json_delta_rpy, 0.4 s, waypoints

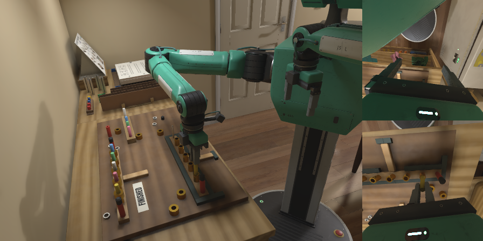R 492 -285 138, 1 0 -100, 50 86 0, 13. L 247 -38 294, -1 0 -100, 67 74 -1, 110. Base. Camera 1042 103 678, -68 -54 -50, -58 81 -8

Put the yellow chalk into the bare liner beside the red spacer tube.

{"right": {"position": {"x": 0.7, "y": 0.2, "z": -23.2}, "grip": 0.08}, "left": {"position": {"x": -0.1, "y": -0.1, "z": 0.0}}}
